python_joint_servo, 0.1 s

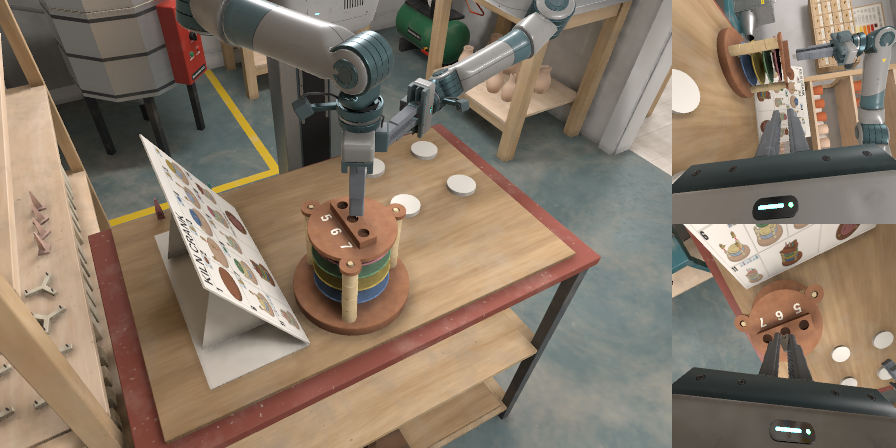R joints 103 29 -106 57 -76 88 147, 776 -298 1064, 1 0 -100, -86 51 -1, 13. L joints 74 33 -109 119 128 28 30, 557 -106 1005, 40 -91 -6, 2 -5 100, 14. Torso joints 733. Base. Camera 1323 -612 1640, -64 32 -70, 45 89 -1
right.servo_j([1.798, 0.503, -1.847, 0.995, -1.321, 1.535, 2.567])
right.gripper.move(0.013)
left.servo_j([1.289, 0.581, -1.901, 2.069, 2.231, 0.494, 0.528])
left.gripper.move(0.014)
torso.move(0.733)
base.move(0.000, 0.000, 0.000)

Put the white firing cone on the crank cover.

right.servo_j([1.792, 0.521, -1.850, 1.013, -1.325, 1.525, 2.567])
right.gripper.move(0.000)
